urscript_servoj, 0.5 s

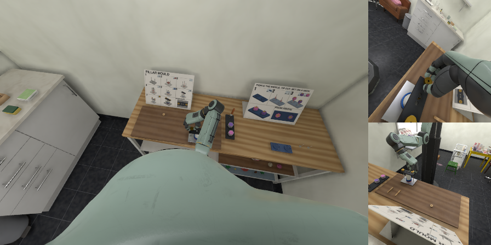R joints 32 19 83 38 -108 -94, 530 -149 159, 0 0 -100, 30 95 0, 19, tips 19 36 148, 30 74 150, 8 74 149, -13 52 67. Torso joints 834. Camera 97 -13 979, 51 -10 -86, -19 -98 0
servoj([0.5624, 0.3309, 1.4471, 0.6579, -1.8878, -1.6473])
rq_move(214)
set_thumb([0.019, 0.036, 0.148])
set_index([0.030, 0.074, 0.150])
set_middle([0.008, 0.074, 0.149])
set_ring([-0.013, 0.052, 0.067])
set_torso([0.834])

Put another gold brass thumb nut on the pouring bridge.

servoj([0.5614, 0.3291, 1.4396, 0.6563, -1.8798, -1.6525])
rq_move(246)
set_thumb([0.020, 0.050, 0.145])
set_index([0.029, 0.066, 0.148])
set_middle([0.008, 0.067, 0.147])
